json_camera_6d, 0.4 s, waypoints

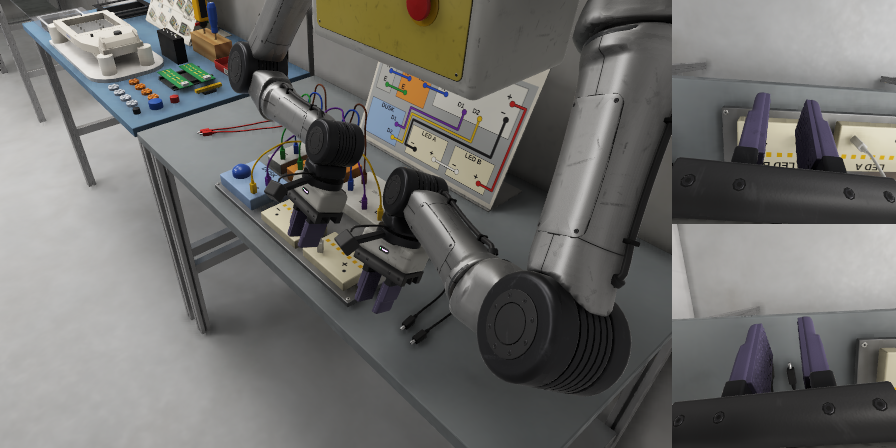R 60 115 814, -32 90 29, -70 -43 56, 26. L -55 19 915, -31 86 41, -55 -51 66, 26. Base. Camera 714, -1 -79 -62
{"right": {"position": [0.060, 0.115, 0.814], "rotation": [-0.635, 0.025, -0.772, -0.704, -0.431, 0.565], "gripper": 0.026}, "left": {"position": [-0.055, 0.019, 0.915], "rotation": [-0.777, 0.018, -0.629, -0.548, -0.511, 0.663], "gripper": 0.026}, "base": [0.000, 0.000, 0.000]}

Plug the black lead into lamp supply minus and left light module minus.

{"right": {"position": [0.189, 0.168, 0.841], "rotation": [-0.494, -0.375, -0.784, -0.624, -0.475, 0.620], "gripper": 0.026}, "left": {"position": [0.088, 0.041, 0.920], "rotation": [-0.542, -0.235, -0.807, -0.674, -0.452, 0.584], "gripper": 0.026}, "base": [0.000, 0.000, 0.000]}
